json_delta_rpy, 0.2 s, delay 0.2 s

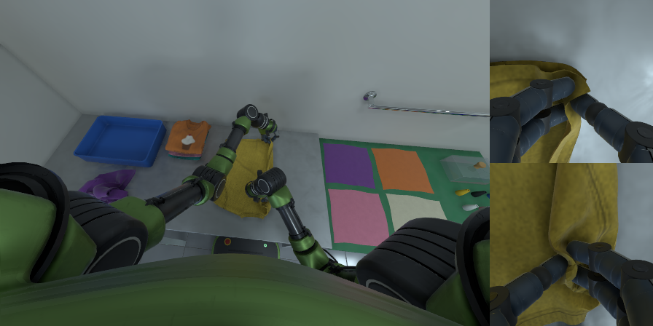R 321 -51 35, 5 -25 -97, -3 -97 25, 0, tips 0 -11 145, 12 5 147, -12 4 148. L 643 -87 39, 8 -27 -96, 3 -96 27, 0, tips 0 7 146, 12 -6 147, -12 -6 146. Base. Head 5 62. Camera 97 5 784, 47 4 -88, 9 -100 0

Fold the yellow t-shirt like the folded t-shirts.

{"left": {"position": {"x": 0.0, "y": -5.5, "z": -0.6}, "rotation": {"roll": -1.5, "pitch": 0.0, "yaw": -0.2}}}
